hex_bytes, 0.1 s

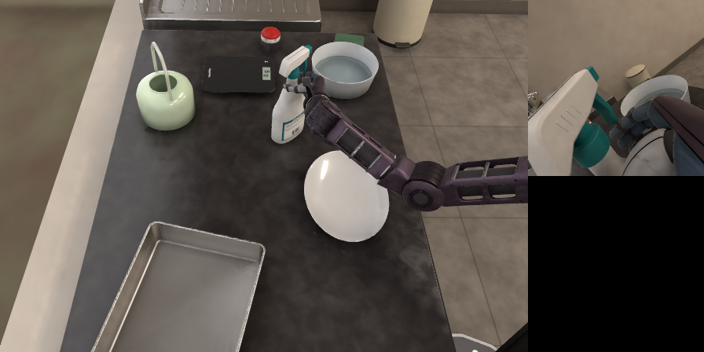R 97 807 959, -68 34 65, 70 6 71, 46, tips 12 9 105, 18 69 105, 4 68 105, -11 66 102, -22 68 93. Camera 996, 2 78 63, 100 -2 0

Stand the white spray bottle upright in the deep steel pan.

7FC7F280280080080085E7FA8118007FF7ED8008007ED8008007EC800800800800
